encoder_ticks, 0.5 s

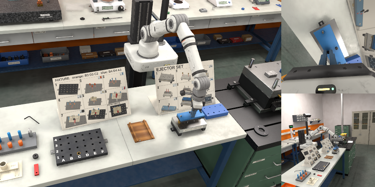R joints -4 51 77 0 53 115, 708 49 121, -1 0 -100, -94 35 1, 8. Torso joints 562. Base. Camera 1645 -670 1150, -72 29 -63, 32 95 8
2000,2623,2919,2050,2654,3353,8,562,0,0,2048

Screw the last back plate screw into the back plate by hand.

2000,2622,2920,2049,2654,3285,15,562,0,0,2048
